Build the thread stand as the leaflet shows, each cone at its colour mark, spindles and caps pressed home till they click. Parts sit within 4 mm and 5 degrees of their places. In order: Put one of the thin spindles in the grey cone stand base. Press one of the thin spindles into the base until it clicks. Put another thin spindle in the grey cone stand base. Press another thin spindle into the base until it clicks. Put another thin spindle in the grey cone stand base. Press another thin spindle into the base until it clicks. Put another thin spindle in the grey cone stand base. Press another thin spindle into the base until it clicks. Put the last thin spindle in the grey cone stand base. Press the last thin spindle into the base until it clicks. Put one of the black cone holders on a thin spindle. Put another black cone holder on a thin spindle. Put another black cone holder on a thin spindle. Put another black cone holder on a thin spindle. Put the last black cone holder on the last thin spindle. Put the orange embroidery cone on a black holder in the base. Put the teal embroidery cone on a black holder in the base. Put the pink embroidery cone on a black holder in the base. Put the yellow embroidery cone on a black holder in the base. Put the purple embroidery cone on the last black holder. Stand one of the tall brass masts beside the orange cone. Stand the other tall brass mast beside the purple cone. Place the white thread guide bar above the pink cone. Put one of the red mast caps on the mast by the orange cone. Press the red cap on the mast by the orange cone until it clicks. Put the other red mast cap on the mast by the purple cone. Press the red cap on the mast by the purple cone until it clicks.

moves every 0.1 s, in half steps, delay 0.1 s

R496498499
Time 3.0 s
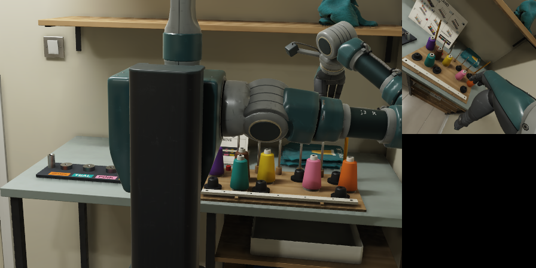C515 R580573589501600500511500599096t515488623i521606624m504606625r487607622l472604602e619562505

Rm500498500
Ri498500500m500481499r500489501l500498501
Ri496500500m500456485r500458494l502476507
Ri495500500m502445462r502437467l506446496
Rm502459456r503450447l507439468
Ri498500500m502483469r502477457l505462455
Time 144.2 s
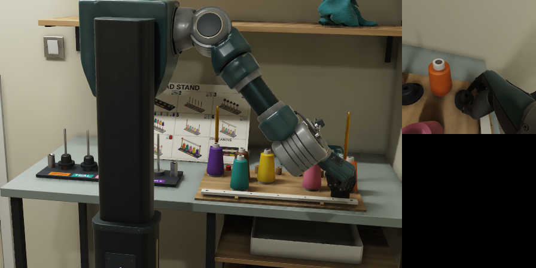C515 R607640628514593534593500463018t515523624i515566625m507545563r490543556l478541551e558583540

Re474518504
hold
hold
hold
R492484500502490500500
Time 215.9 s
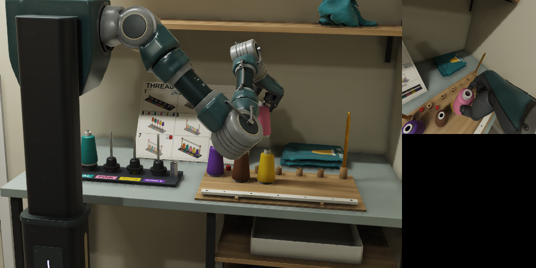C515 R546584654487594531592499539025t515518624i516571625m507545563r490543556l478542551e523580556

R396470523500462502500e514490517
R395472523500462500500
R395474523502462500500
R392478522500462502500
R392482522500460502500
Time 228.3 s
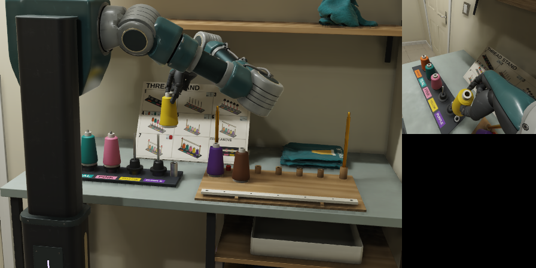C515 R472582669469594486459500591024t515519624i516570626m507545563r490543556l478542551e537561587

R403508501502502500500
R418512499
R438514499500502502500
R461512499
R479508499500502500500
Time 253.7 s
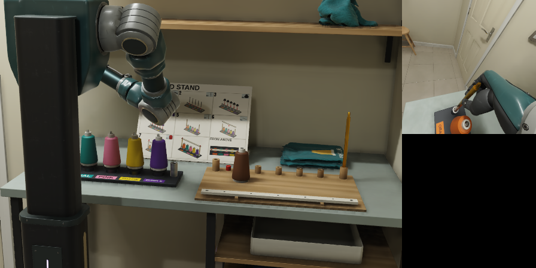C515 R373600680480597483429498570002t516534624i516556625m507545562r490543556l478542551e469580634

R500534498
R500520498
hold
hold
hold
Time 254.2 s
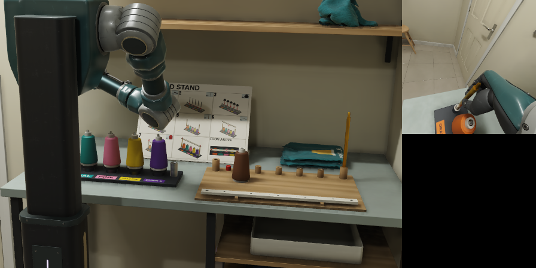C515 R373608679480597483429498570002t516534624i516556625m507545562r490543556l478542551e470582632

R498500499t500505498i501495498
Rt499500500i500499500
Rt500499500i500501500
R500498500t501499500i500502500
R503494503t501498500i500502500
R510490506t500498500i499503500
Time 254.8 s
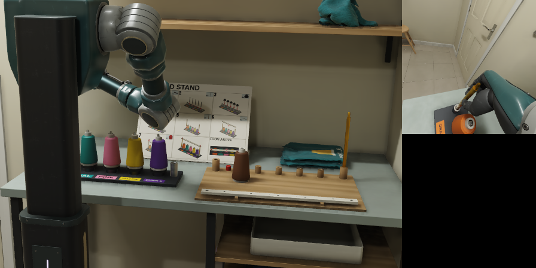C515 R373608680480597483429498570005t516531624i516557625m507545562r490543556l478542551e470582632

R524486505500508500500t499492500i499510500m500499504r500500503l501498502
R540482503502518500500t499487500i499516500r500499503l500499503
R563476495501524498500t499483500i499519500m500499508r500498507l501498506
R582472490501526498500t500489500m499500505r500499504l500499504
R596472489501526498500i500507500m499500506
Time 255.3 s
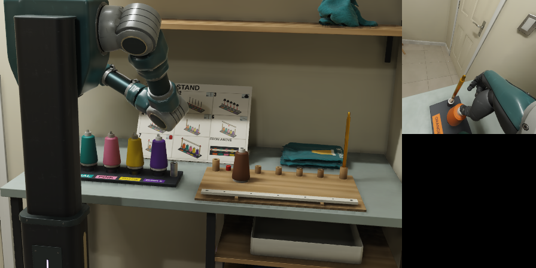C515 R382603681479597486437497578025t515519624i515573625m507544567r490541560l478541554e476583630

R602472488501526498500t500499500m500500504r500500502l500500502
R606476487501526496500
R606482487501526496500r500500502
R607488491501526496500r500500502l501500501
R607494491500528498500e577488455
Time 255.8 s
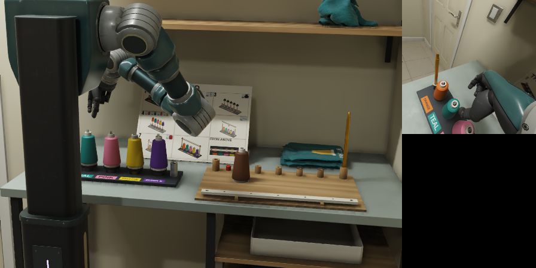C515 R412596678478597494460497592034t515513624i515580625m507544574r490541564l478540558e496584620

R607498493500528498500l500500501
R608502495500528498500r500499501l500499501
R608506495500530498500
R606508495500530498500
R606510495500530498500
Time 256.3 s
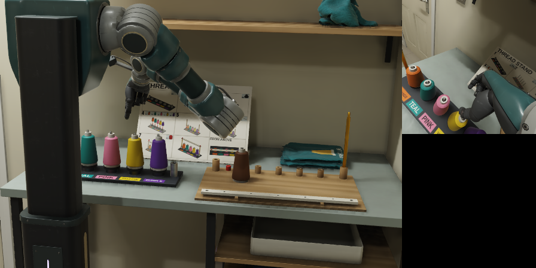C515 R442597677478598500486497599034t515513624i515580625m507544574r490540566l478539560e515580606

R608510495500530500500
R608510495500530500500
R607510493500530500500
R605510493500530498500
R605508493500530498500e544450442
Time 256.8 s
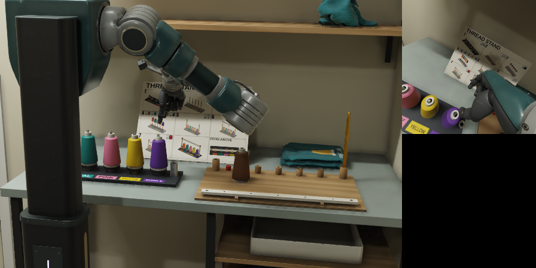C515 R471599675479598505513497599034t515513624i515580625m507544574r490540566l478539560e529573588

R607508493500530500500e542444445
R607508493500530500500
R607506491500530500500
R607504491500530498500
R607504491500530498500
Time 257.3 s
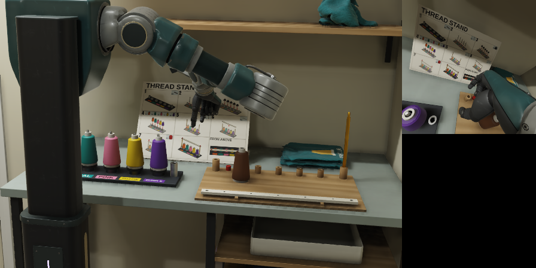C515 R501601674481598511540498592034t515513624i515580625m507544574r490540566l478539560e539560574

R606502489500530500500
R606502487500530500500e522436470
R606502487500532498500e519438477
R606500487500532498500e514444482
R607498484500532500500
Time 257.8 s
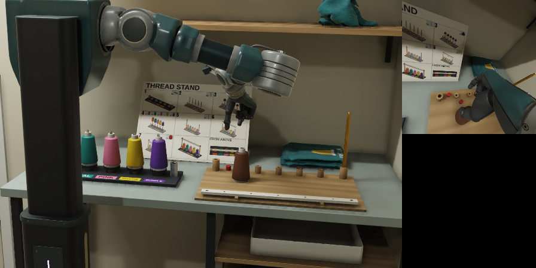C515 R530602671485598515564498577034t515513624i515580625m507544574r490540566l478539560e545544565

R607498484502532500500
R605498485501530498500
R605498483500528498500
R605496483500528500500
R607494484500528500500
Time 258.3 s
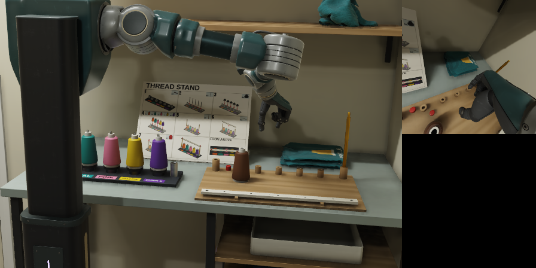C515 R559602667489598519582498557034t515513624i515580625m507544574r490540566l478539560e547534563

R606492487502526500500e502492508
R606492487502522500500e503490514
R606492487502520500500e499512515
R606490489502520500500
R605492491502518500500
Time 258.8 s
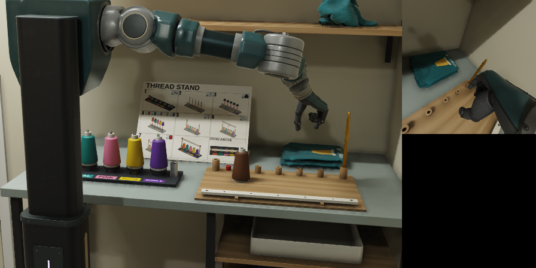C515 R589601664493597522593498538034t515513624i515580625m507544574r490540566l478539560e547534565

R604496495502516500500
R601500500502516500500
R591506509502516500500
R576514517504516499500
R553522522502516500500
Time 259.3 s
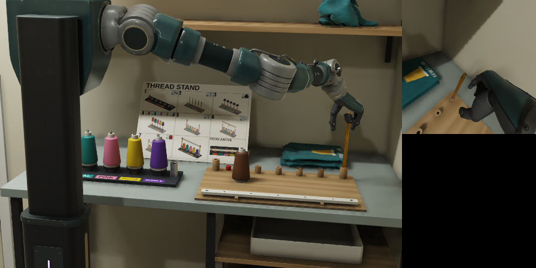C515 R617601664496597525597498523034t515513624i515580625m507544574r490540566l478539560e544548577

R528526524501514498500
R509520520501510498500
R498512511500506498500
R495504503
hold
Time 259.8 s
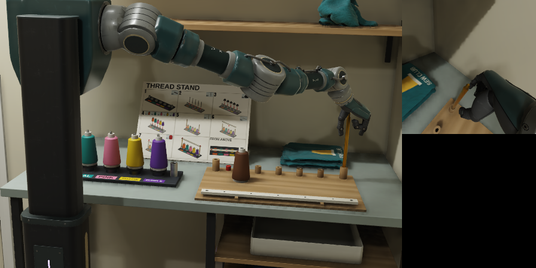C515 R623606670498597526599498514034t515513624i515580625m507544574r490540566l478539560e539552594

hold
R495496497
hold
hold
hold
R493494496
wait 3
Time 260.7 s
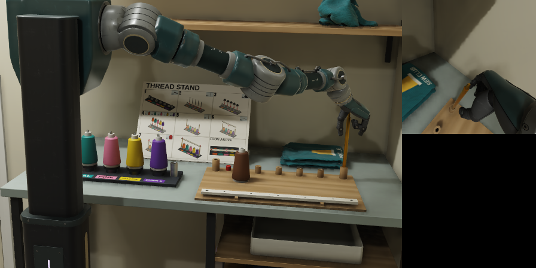C515 R623606670499597526599498514034t515513624i515580625m507544574r490540566l478539560e539552594

R490504502t500505500i500495500
R484510510t500510500i500490500
R485510514t500512500i500488500
R491508513t500511500i500487500
R494502508t500510500i501487500
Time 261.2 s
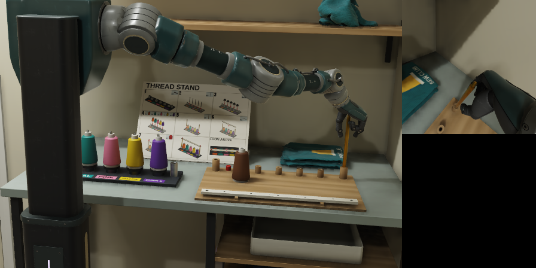C515 R621608672498597526599498514021t515522624i515571626m507544574r490540566l478539560e538553596

Rt500510500
Rt500509500i501494500
Rt500502499i501495499
R495498495t500506498i501491497m500500498r500501498l501501498
Rt501509496i502487495m500500497r500500497
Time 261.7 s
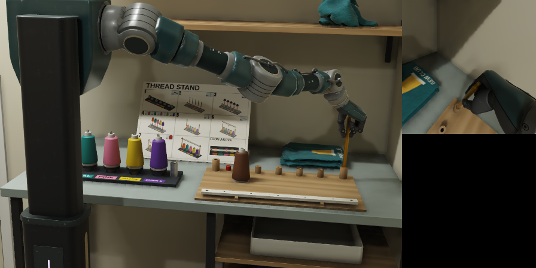C515 R621609673498597526599498514003t515534625i516559626m507544574r490540566l478539560e538553598

Rt501510497i501489497m500500497r500500497l501500497
Rt501510497m500500497r500500497l501500497
Rm500500497r500500497
Rm500500497r500500497l500500498
Rm500500497r500500497l500500498
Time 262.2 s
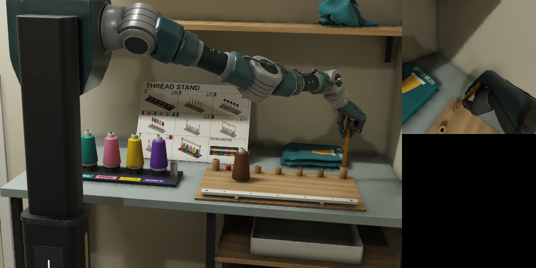C515 R621609673499597526599498514002t515533624i516555626m507544569r490540561l479539555e538553598

hold
Rm500500497r500501497l500501498
hold
Rt502511497m500500497l500501498
hold
R495496497m500501498r499501499l500501499
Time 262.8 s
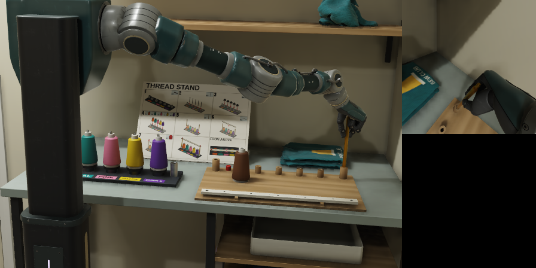C515 R621609673499597526599498514002t515533624i516555626m507544564r490541557l479541552e538553598

R495488497
R495480495
R495470495r500502499
R495464495
R495452495
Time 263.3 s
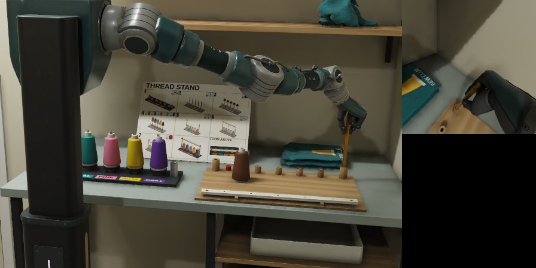C515 R621605673499597526599498514002t515534624i516556626m507545563r490543556l478541551e538552597

R493446496500496500500
R489452497500486500500
R481466498500476500500
R471474499502470500500
R461476499502468500500
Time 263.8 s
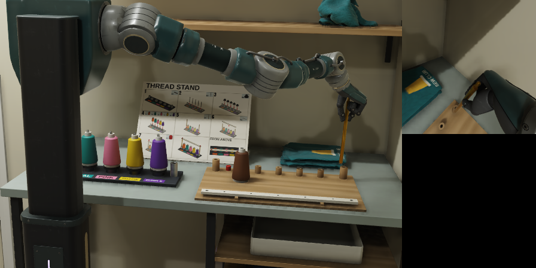C515 R619595673496597525597498526002t515534624i516556626m507545563r490543556l478541551e541549592

R450478498500466500500
R440478500500462500500
R435480501502462500500
R430484500502462500500e509488461
R426488501500460502500e509482467
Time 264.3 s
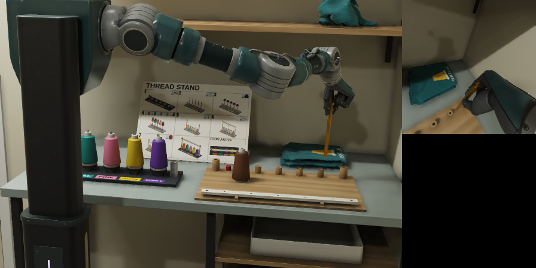C515 R604590674488597523583497556002t515534624i516556626m507545563r490543556l478541551e544547581

R424488502500460502500e506486474
R422490500500460500500
R421494498500462500500
R419494499500462500500
R419494499502460500500
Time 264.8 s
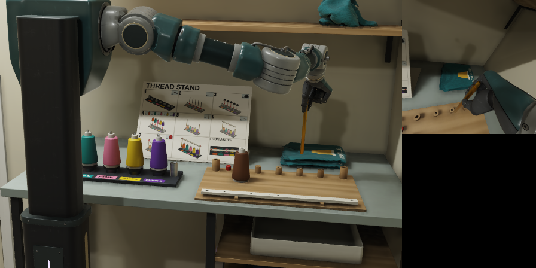C515 R584588675481597517558498581002t515534624i516556626m507545563r490543556l478541551e546543572

R418494499502460501500
R418496499500462502500
R415498498500462500500
R415498496500460500500
R415496496500460500500
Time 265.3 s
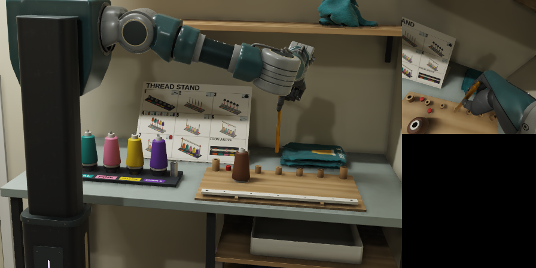C515 R563588676476597509525497597002t515534624i516556626m507545563r490543556l478541551e545543569

R417494495500460500500
R417496495500462500500
R417498495500462502500
R416498494500460502500
R418496493500460500500
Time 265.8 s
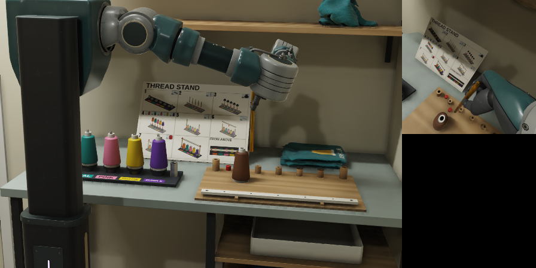C515 R541588675474597500490498599002t515534624i516556626m507545563r490543556l478541551e544547570

R418496491500462500500
R418498491500462500500
R420498491500460500500
R420498491500460500500
R419500489500462502500
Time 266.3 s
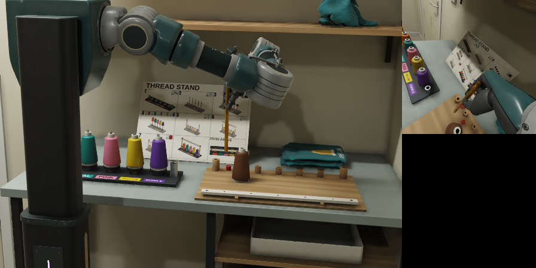C515 R520588673476597490455498589002t515534624i516556626m507545563r490543556l478541551e542552576

R421500486500462502500
R422500486500462500500
R422502486500460500500
R422504486500460500500
R425504487500462500500
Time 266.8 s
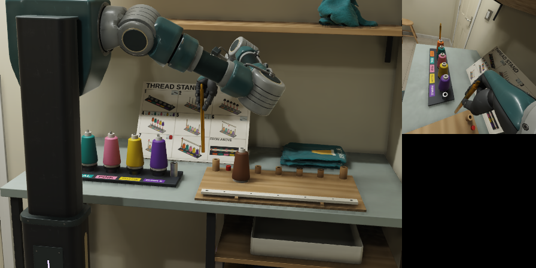C515 R499588670481597482426498567002t515534624i516556626m507545563r490543556l478541551e539559584

R431504488500464500500
R437506486500466500500
R446508488502468500500
R456508490502472500500
R468508493500476500500
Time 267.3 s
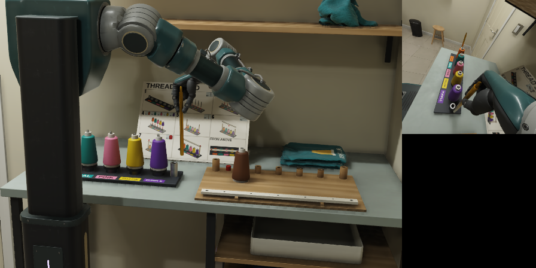C515 R483591667488597478409498540002t515534624i516556626m507545563r490543556l478541551e533565595

R478508495498482500500
R485508496500484502500
R489508497500486502500
R493504498500492500500
hold
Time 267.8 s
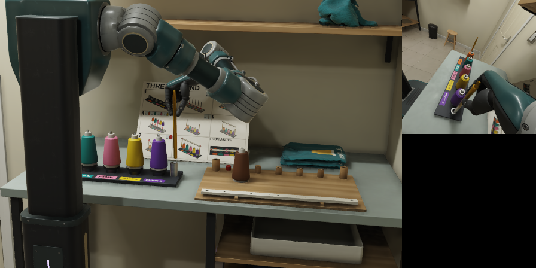C515 R479593666491597476403497526002t515534624i516556626m507545563r490543556l478541551e530567600

hold
Rt502509497i502489496
hold
R500500500
hold
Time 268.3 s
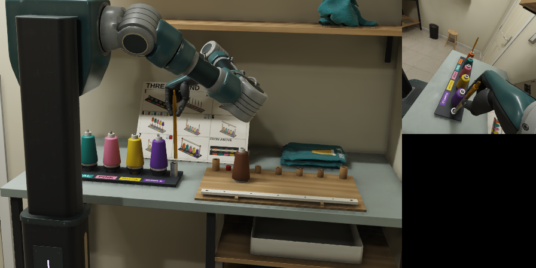C515 R479593666491597476403497525002t516533624i516555626m507545563r490543556l478541551e529567600

hold
hold
R497500497
R495504497
R493506498
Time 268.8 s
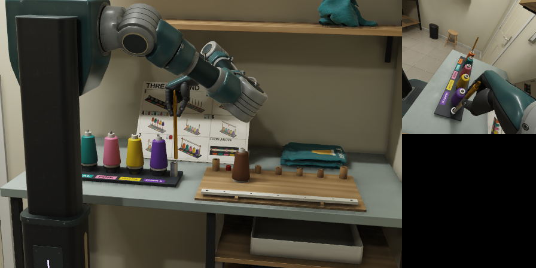C515 R479593666491597476403497525002t516533624i516555626m507545563r490543556l478541551e529567600

R493506498
R493506498
R493506496
R493506496
R493506498
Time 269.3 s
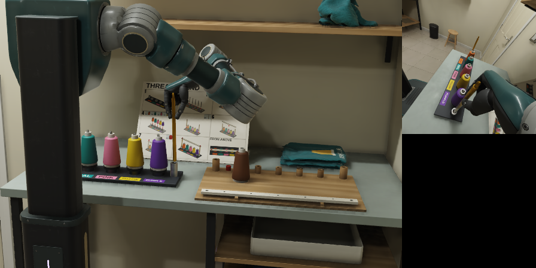C515 R478595666491597476403497525002t516533624i516555626m507545563r490543556l478541551e529568600

R494506499
R496504499
R498502499
R497502497
R497502497
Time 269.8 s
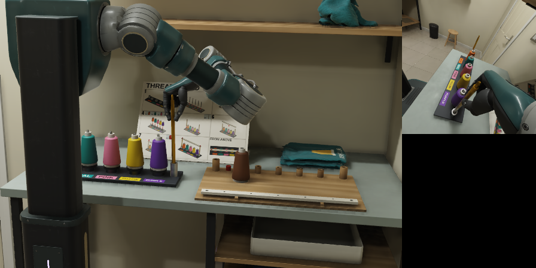C515 R477597666491597476403497525002t516533624i516555626m507545563r490543556l478541551e529569599

R498502499
hold
R498502499
R500502498
R503504497
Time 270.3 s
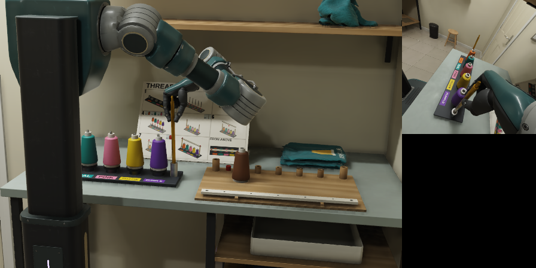C515 R477598666491597476403497525002t516533624i516555626m507545563r490543556l478541551e528569599

R507504496
hold
hold
R498500499
hold
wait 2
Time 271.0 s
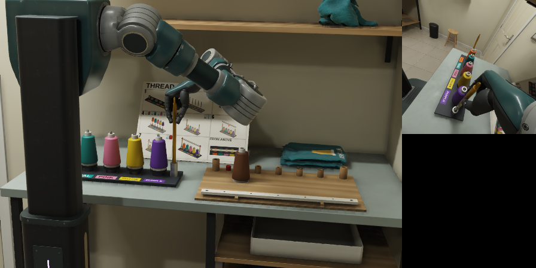C515 R479599666491597476403497525002t516533624i516555625m507545563r490543556l478541551e529569598

R498520499
R498540499
R498544499
R498532499
R498518499
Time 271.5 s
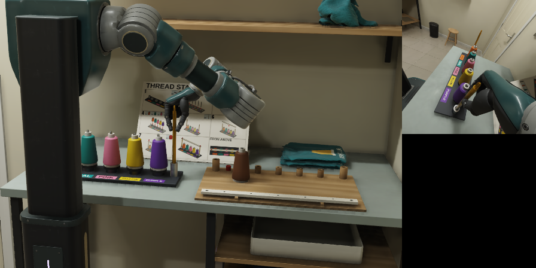C515 R479607666491597475403497525002t516533624i516555625m507545563r490543556l478541551e528571598

hold
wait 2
R498500499t501505499i501495498
R497502497t499500500i500499500
Rt500499500i500501500
R498498499t500498500i500502500
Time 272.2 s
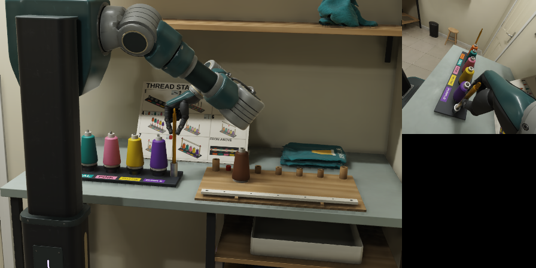C515 R479608666491597476403497525003t516532624i516556625m507545563r490543556l478541551e527572597

R499496502t500498500i500502500
R502494508t500498500i499503500
R508494517500504500500t500492500i499511500m500499504r500498504l500500502
R518496522498510500500t500487500i499516500l500499503
R536502520498518500500t499486500i499517500m500499507r500498507l501497504
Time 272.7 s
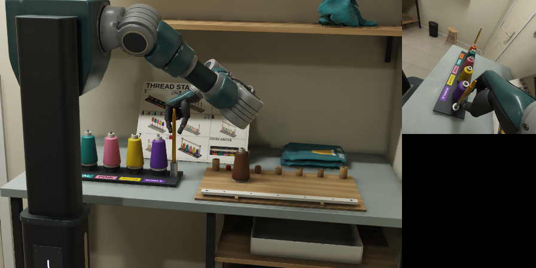C515 R480608668491597476404498526010t516528624i516561626m507545563r490543556l478541551e527571599

R552510512498520500500t500492500r500500504l501498505
R564520493t500497500m499500506r500500504l500500503
R568526473m499500504r500500502l500500503
R566528451502492500500m500500503r500500502
R562528434502486500500r500500502
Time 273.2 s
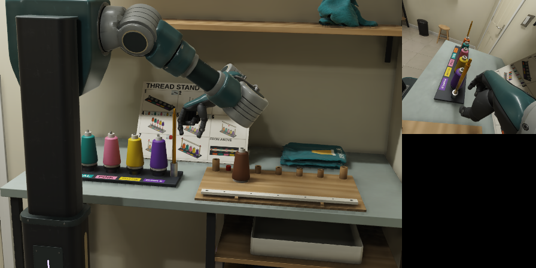C515 R494611669488596475407497537030t515516624i515578626m506544573r490541564l478539557e530569594

R551524432501484498500m500500501l501500501e527476450
R541520439501486498500r500499501e523476457
R528516456e515482468
R520512473500496500500
R509504486
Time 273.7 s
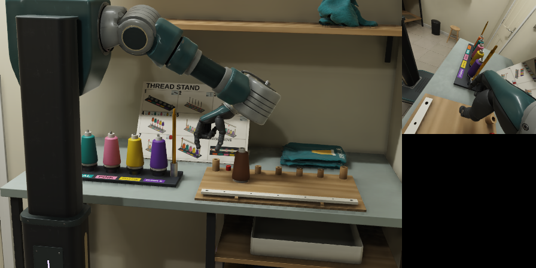C515 R507618653491597476404498526030t515516624i515578626m506544574r490540566l479539559e536564582

R502500493
hold
hold
Ri500501500m500500501
Rt500494501i501508501m499501512
Rt500484501i503517501m499509532
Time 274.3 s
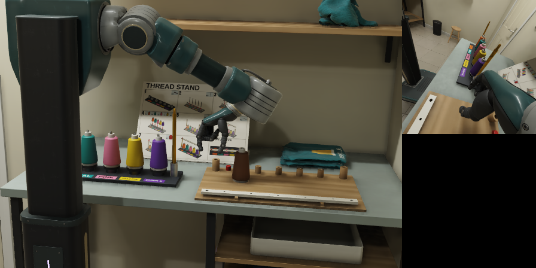C515 R509618652491596475403498525030t515516624i515578626m506544574r490540566l479539559e537563581

Rt500476499i506522499m498538546
Rt500479498i505518498m501559537
Rt500487498i506511498m501547518
Rm502529503
Rm501511499
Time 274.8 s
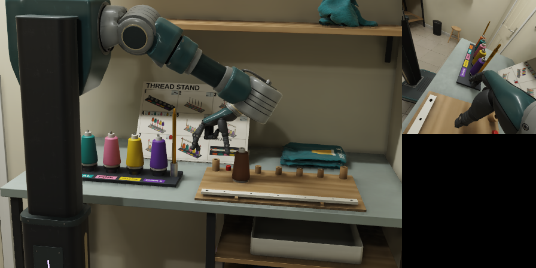C515 R509618652491596475403498525091t515491624i521603625m505589626r490540566l479539559e537563581

hold
B497503500
B490511500
B479523499
B470534498
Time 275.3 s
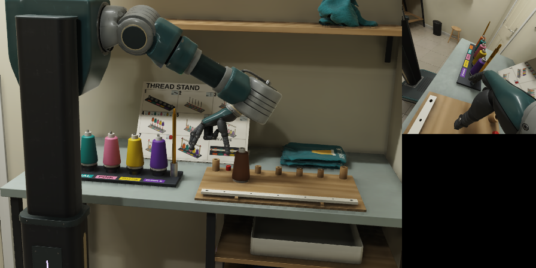C515 R508619651491596475403497525096t515488623i524606624m506607625r490540566l479539559e535563579

B464541498
B463541498
B466537499
B474528499
R505504503500500500500 B485517500
